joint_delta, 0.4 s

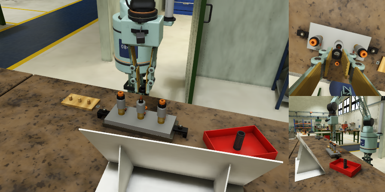R joints -22 41 97 1 42 -164, 770 310 180, -1 1 -100, 10 -100 -1, 27. Torso joints 222. Camera 1493 550 624, -80 -26 -54, -32 95 1

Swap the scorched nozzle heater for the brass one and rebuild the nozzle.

R503506497491490492473
